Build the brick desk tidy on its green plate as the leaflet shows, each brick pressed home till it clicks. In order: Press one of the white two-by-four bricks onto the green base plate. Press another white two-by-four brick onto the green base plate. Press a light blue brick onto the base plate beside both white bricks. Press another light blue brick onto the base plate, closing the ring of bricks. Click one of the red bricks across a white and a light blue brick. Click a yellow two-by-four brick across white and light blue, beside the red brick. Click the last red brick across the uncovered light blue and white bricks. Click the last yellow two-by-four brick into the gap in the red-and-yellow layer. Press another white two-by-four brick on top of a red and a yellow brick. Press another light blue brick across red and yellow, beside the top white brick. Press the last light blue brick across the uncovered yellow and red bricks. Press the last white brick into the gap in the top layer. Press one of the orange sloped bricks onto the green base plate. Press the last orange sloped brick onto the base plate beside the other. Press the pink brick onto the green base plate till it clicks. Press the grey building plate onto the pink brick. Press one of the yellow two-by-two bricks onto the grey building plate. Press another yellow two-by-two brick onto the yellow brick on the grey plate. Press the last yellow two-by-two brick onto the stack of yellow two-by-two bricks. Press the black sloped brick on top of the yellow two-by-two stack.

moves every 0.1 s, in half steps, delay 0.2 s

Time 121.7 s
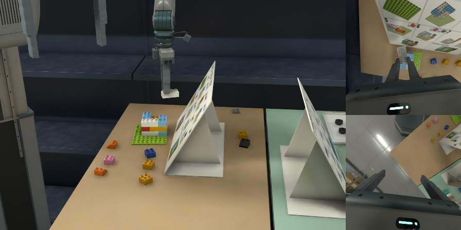C523 R443559468500600500582500557128e359504482 L482656657500600500517500402025e480515703

L458572524500524500500
L476544514500516500500
hold
hold
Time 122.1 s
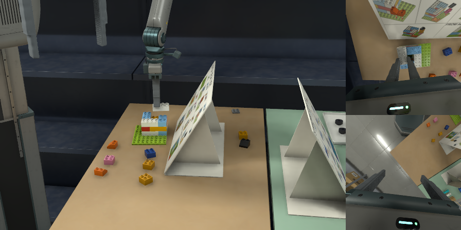C523 R443559468500600500582500557128e359504482 L473670662500600500500500400025e485527701

L496500501
hold
hold
L496510501
L494522502
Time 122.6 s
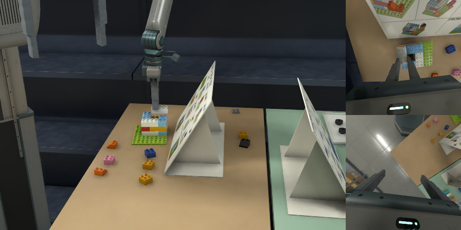C523 R443559467500600500582500557128e359504482 L473672663500600500498500400025e486530700

L493528501
L494526499
L494522499
L494520499
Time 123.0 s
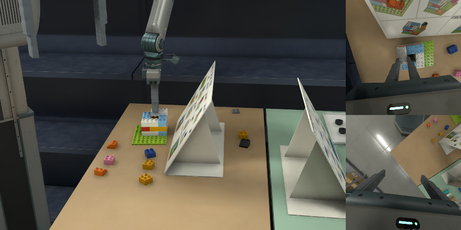C523 R443559468500600500582500557128e359504482 L472675663500600500498500400025e487532700

L493534501501500502500
L492548499501500504500
L492546499499502506500
L492538499
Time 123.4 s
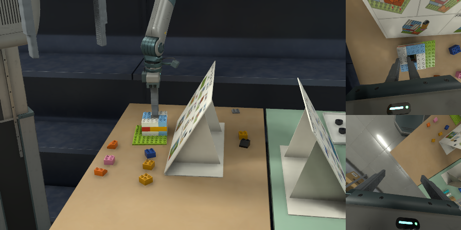C523 R443559467500600500582500557128e359504482 L472679663500600500498500400025e488536699

L494522499500502503500
L496504501499502498500
L496500501
hold
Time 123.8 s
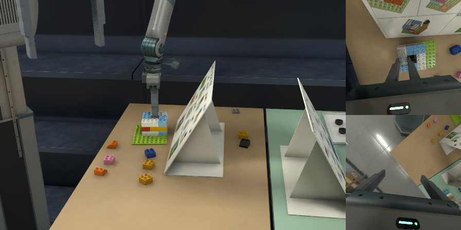C523 R442559467500600500582500557128e360504483 L472679663499600500498500400025e488536698

hold
hold
L497500500
L497500500500500500500
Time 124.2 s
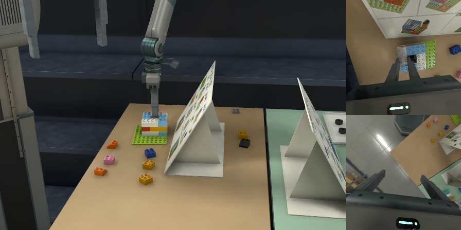C523 R443559468500600500582500557128e359504483 L472679663500600500497500400025e488536698

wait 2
L497498500500500500510
L497498500500500500506
L497498500
L497496500
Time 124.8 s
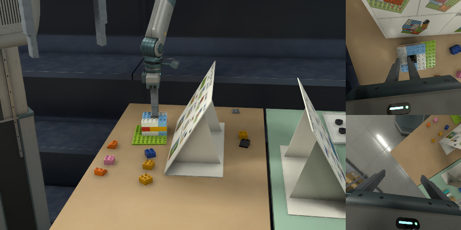C523 R443559468500600500582500557128e359504483 L472679663500600500497500400033e488536698

L497492500500500500497
L496488501e493496508
L496474501
L496462495
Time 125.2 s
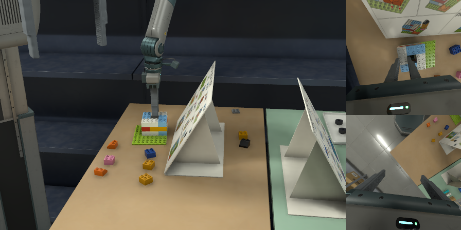C523 R443559468500600500582500557128e359504483 L472679663500600500497500400028e488536698

L501448476500502500500
L503444449500504500524
L495452411500506500500
L484468387500508500500
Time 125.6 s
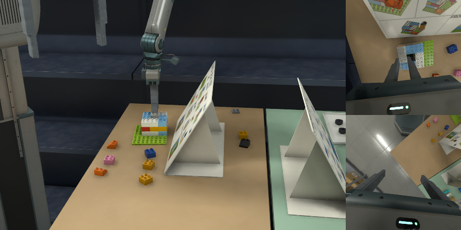C523 R443559468500600500582500557128e359504482 L472674662500600500497500400028e486532700

L460496380500510500500
L438522391500510500500
L413544408499510498500
L398556421499510498500
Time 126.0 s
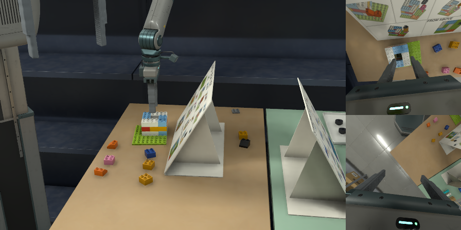C523 R443559467500600500582500557128e359504482 L470668647500600500493500400052e488536698

L384556432499510498500
L376552438500510500500
L374548445500510500500
L380546450500510500500
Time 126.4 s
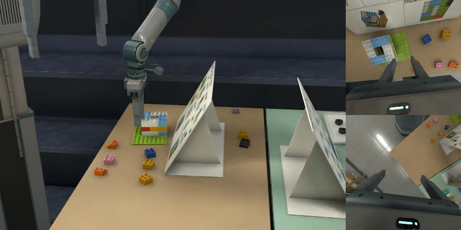C523 R443559468500600500582500557128e359504482 L456676634500600500488500401052e493556689

L403544462500508500500e488616438
L429540475500506500500
L459528487
hold
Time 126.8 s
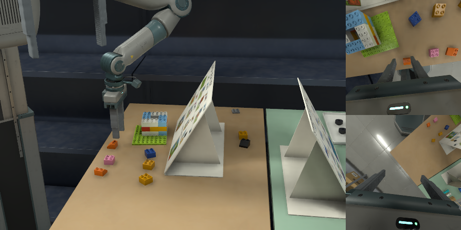C523 R443559467500600500582500557128e359504482 L438684626500600500482500402052e492578678

L490506498
hold
hold
hold
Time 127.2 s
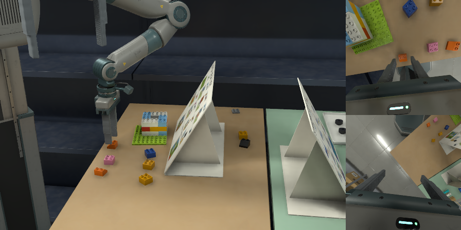C523 R443559468500600500582500557128e359504483 L433687624500600500481500402052e491585674

L498510501
L498522501
L497530503
L496530501
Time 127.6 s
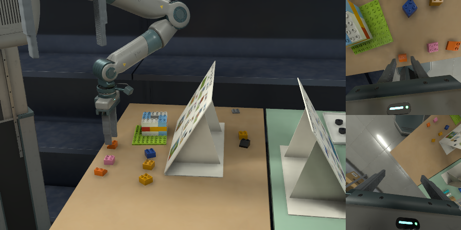C523 R443559467500600500582500557128e359504483 L433688624500600500481500402052e491585674

L496520501
L497512500
hold
hold
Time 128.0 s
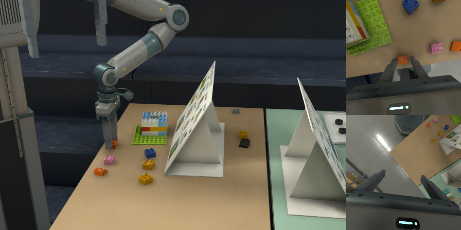C523 R443559468500600500582500557128e359504483 L433693624500600500481500402052e490587673

hold
hold
L498498501499500498460
L498498501499500498460
L497498500499500498465
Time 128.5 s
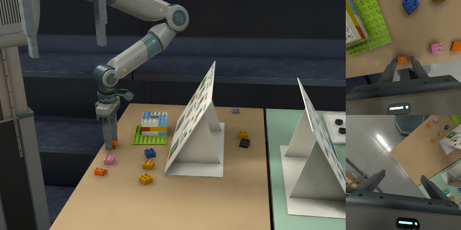C523 R443559468500600500582500557128e359504483 L433693624500600500481500402050e490588673

L497498500
L505494496500492500500
L519488492500478500500
L536482487500466500500
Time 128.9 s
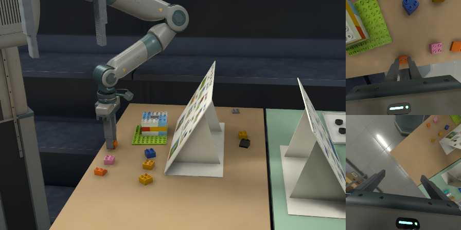C523 R443559468500600500582500557128e359504483 L433693624500600500481500402031e490588674

L545480482500456500500
L548478480500452500500
L551476480500450500500
L551476480500450500500
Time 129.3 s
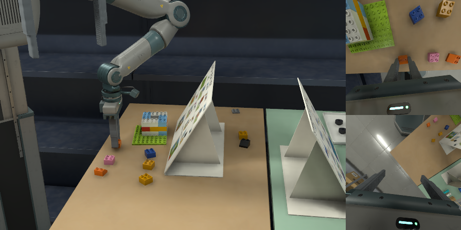C523 R443559467500600500582500557128e359504483 L438691622500600500499500400031e491585675

L552476481500450500500
L550476483500450500500
L550474483500450500500
L552472484500450500500
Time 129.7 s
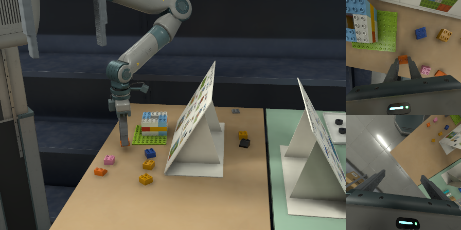C523 R443559468500600500582500557128e359504483 L446688619500600500525500403031e493580676

L550470486500450500500
L550468488499450498500
L549466494499450498500
L544464503499450498500
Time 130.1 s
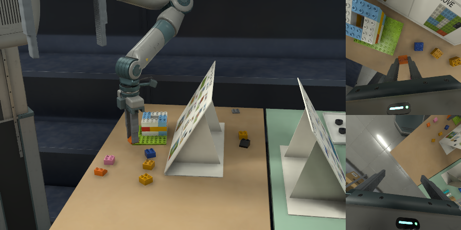C523 R443559468500600500582500557128e359504482 L455684616499600500551500414031e494574678

L537462517500450500500
L522462531500450500500
L509466544500450500500
L496474549500450500500
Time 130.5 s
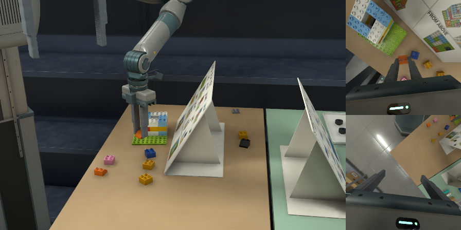C523 R443559467500600500582500557128e359504482 L462678616500600500572500431031e495568681

L487480554500450500500
L478486556500450500500
L475490556500450500500
L471494557500450500500
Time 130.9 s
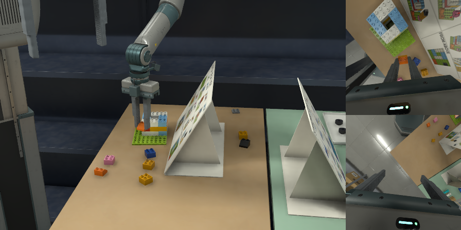C523 R443559468500600500582500557128e359504482 L462674624500600500588500453031e494560686

L470496555500450500500
L470502552500450500500
L472508545500454500500
L478510536501464502500
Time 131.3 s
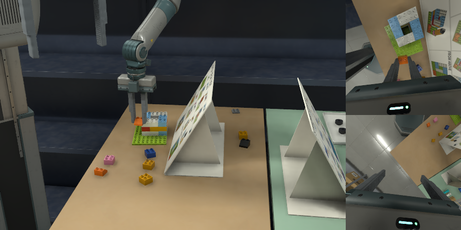C523 R443559467500600500582500557128e359504482 L458674633500600499598500478031e493555690

L483508521501478502500
L492504512500488500500
L495500504
hold
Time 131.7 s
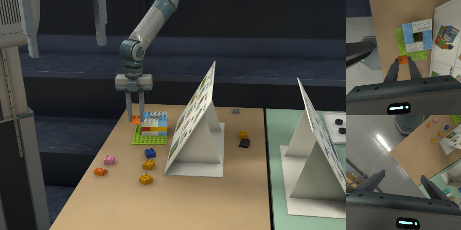C523 R443559468500600500582500557128e359504482 L455675638500600500600500497031e492553692

hold
hold
L497520503
L495542504
L495558504
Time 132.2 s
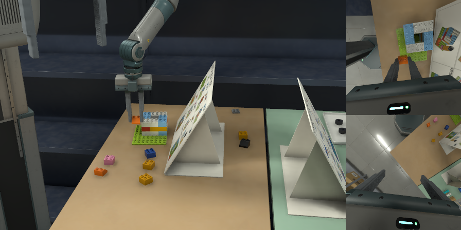C523 R443559468500600500582500557128e359504482 L455675638500600499600500498031e492553692

L497560503
L498556504
L500552503
L500540503
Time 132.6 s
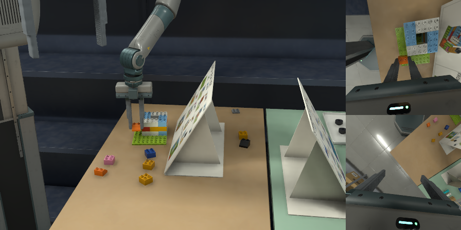C523 R443559467500600500582500557128e359504482 L455683638500600499600500498031e491559690

L498530501
L496526501
L493526501
L493524501
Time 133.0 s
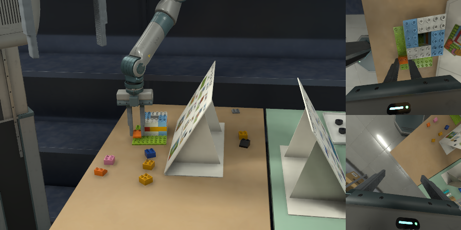C523 R443559468500600500582500557128e359504482 L455690639500600499600500498031e491564689

L496522501
L497506500
L498500501
L498498501
hold
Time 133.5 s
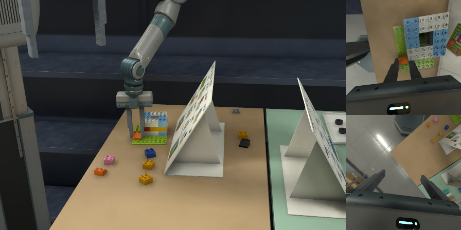C523 R442559467500600500582500557128e359504483 L455692639501600500600499498031e491566689

hold
hold
L498498501500500500511
hold
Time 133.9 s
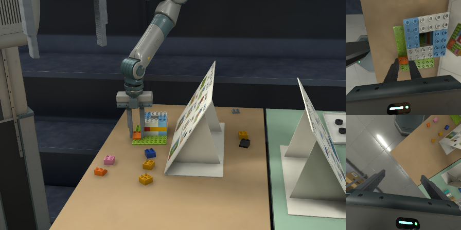C523 R443559468500600500582500557128e359504483 L455692639500600500600500498031e491566689

hold
hold
L497486500
L496464501
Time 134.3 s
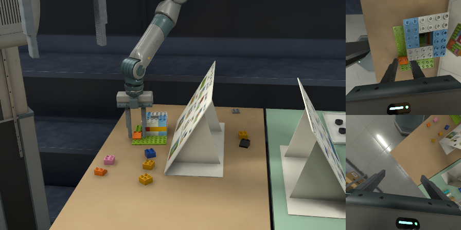C523 R443559468500600500582500557128e359504483 L455692639500600500600500498042e491566689

L496434498
L495408497
L491402482500502500500
L480414459500508500500
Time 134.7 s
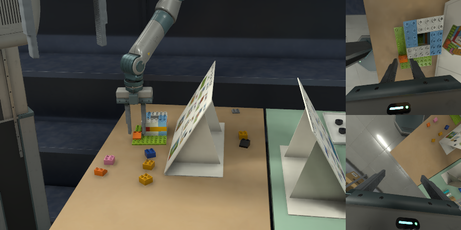C523 R443559468500600500582500557128e359504482 L455686639500600500600500498042e491563690

L468444428500512500510
L457478401500516500500e514582447
L450504381500518500500e513622423
L447522371500520500500
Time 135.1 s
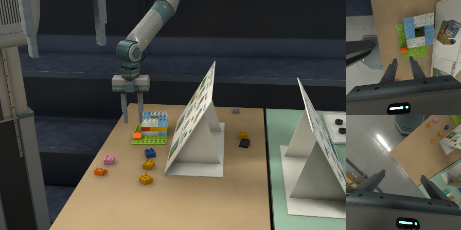C523 R443559468500600500582500557128e359504482 L452674632500600500600500494052e492557690

L445530367500522500500
L445536367500522500500
L443536369500522500500
L445536367502520499500
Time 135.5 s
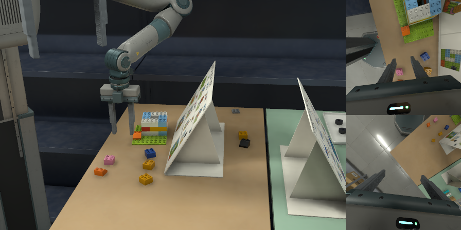C523 R443559467500600500582500557128e359504483 L446677615500600500599500485052e493577677

L446536369500520500500
L447534373500520500500
L452530390499518498500
L461524410499514498500
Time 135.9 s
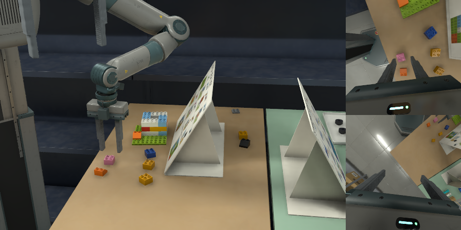C523 R443559467500600500582500557128e359504483 L436683592500600500596500473052e490597658

L472516440
L484508467500506500500
L492502486500502500500e500502477
hold
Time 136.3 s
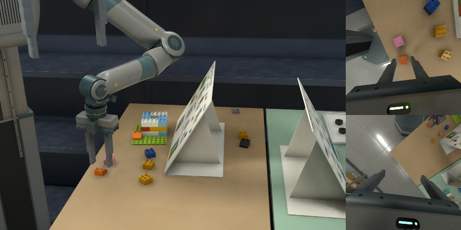C523 R443559467500600500582500557128e359504483 L431687579500600500594500466052e485607642

hold
hold
hold
L497510500
L497522500
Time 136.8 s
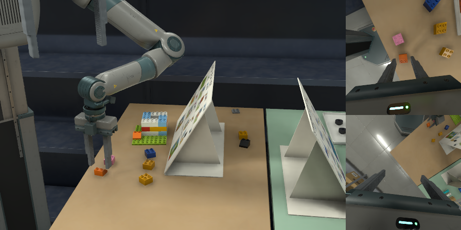C523 R443559468500600500582500557128e359504483 L430688577500600500594500465052e485607640

L497530500500502500500
L498530501
L498520501
L497512503
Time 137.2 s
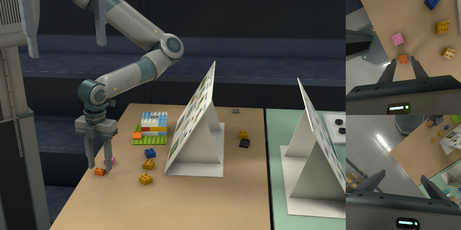C523 R443559467500600500582500557128e359504483 L430690577500600500594500465052e485608640

hold
hold
L497498500
hold
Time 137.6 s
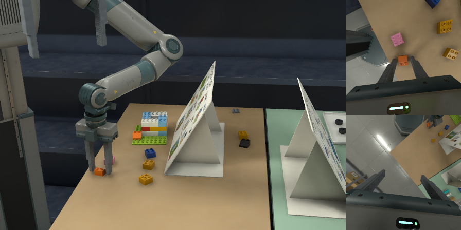C523 R443559468500600500582500557128e359504483 L430693577500600500593500464052e484609640

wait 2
L497498500499500498460
L497498500499500498460
L497498503500500500460
L498498501500500500490
L500486503500500500490
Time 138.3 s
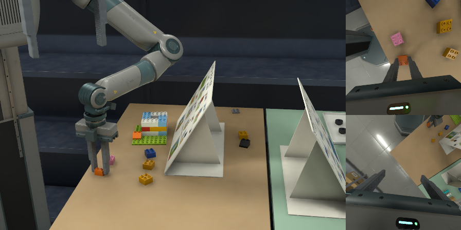C523 R443559467500600500582500557128e359504483 L430693577500600500593500464031e484609640

L501464504500500500490
L509444524500496500500
L521436552500490500500
L536442586500482500500
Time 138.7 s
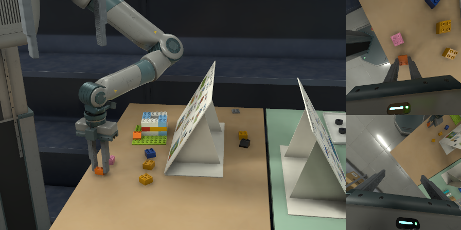C523 R443559467500600500582500557128e359504483 L430692578500600500593500464031e484609641

L547456613500478500500
L556472630502476499500
L558484636502476499500
L559490637500476500500
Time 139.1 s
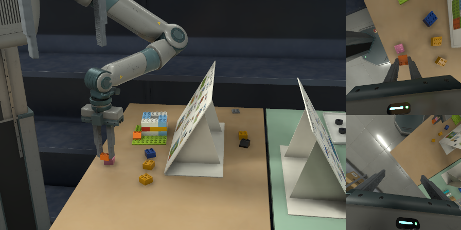C523 R443559467500600500582500557128e359504483 L435683588500600500596500471031e489600652

L559492637500476500500
L559496637500478500500
L557502631500478500500
L549512615500480500500
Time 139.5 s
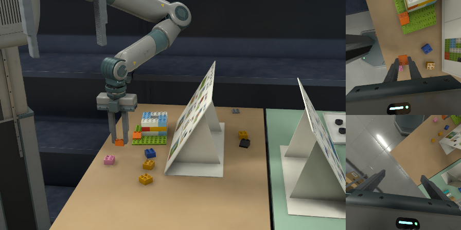C523 R443559468500600500582500557128e359504482 L445681609500600500599500484031e492584673

L536522586500484500500
L524524555
L510516528502494499500
L504508512
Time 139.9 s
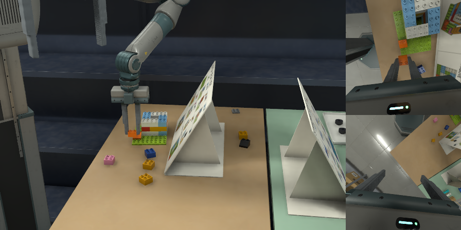C523 R443559468500600500582500557128e359504482 L453683627500600500600500495031e492567686

hold
hold
hold
L496510498
